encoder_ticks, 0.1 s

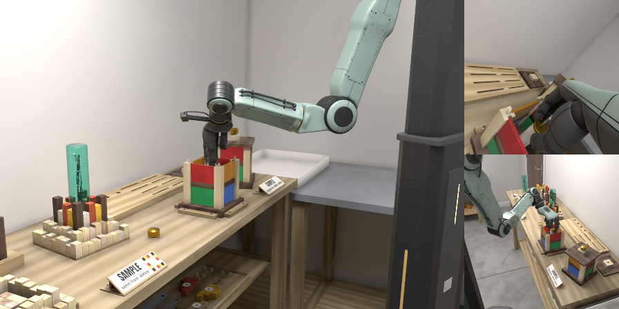R joints -64 13 93 -48 -109 87, 421 339 126, 11 -9 -99, 78 -61 15, 22, tips 19 31 148, 31 72 150, 8 73 150, -13 51 68. Torso joints 834. Base. Camera -707 1273 467, 73 -65 -21, -67 -74 1
1322,2197,3102,1506,804,3034,22,19,31,148,31,72,150,8,73,150,-13,51,68,834,0,0,2048

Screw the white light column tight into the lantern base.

1321,2195,3103,1506,808,3031,23,19,31,148,31,73,150,8,73,149,-13,51,68,834,0,0,2048
